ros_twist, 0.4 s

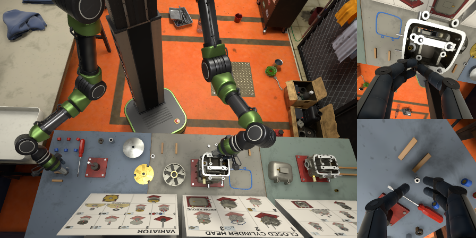R 324 -618 50, 0 0 -100, -94 -33 0, 25, tips 0 -22 145, 12 20 147, -12 20 147. L 662 39 251, 0 0 -100, -39 -92 0, 0, tips 0 9 145, 12 -8 146, -12 -7 146. Base. Camera 740 -253 1080, -34 23 -91, 48 88 4

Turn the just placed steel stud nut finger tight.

right_twist: {linear: {x: 0.000, y: 0.000, z: 0.000}, angular: {x: 0.00, y: 0.00, z: 0.00}}
right_gripper: {position: 0.026}
right_thumb: {thumb_x: 0.000, thumb_y: 0.000, thumb_z: 0.000}
right_index: {index_x: 0.000, index_y: 0.000, index_z: 0.000}
right_middle: {middle_x: 0.000, middle_y: 0.000, middle_z: 0.000}
left_twist: {linear: {x: 0.005, y: 0.000, z: 0.002}, angular: {x: 0.00, y: 0.01, z: 0.68}}
left_gripper: {position: 0.005}
left_thumb: {thumb_x: 0.000, thumb_y: 0.031, thumb_z: 0.012}
left_index: {index_x: 0.000, index_y: -0.022, index_z: 0.006}
left_middle: {middle_x: 0.000, middle_y: -0.023, middle_z: 0.007}
cmd_vel: {linear: {x: 0.000, y: 0.000}, angular: {z: 0.000}}
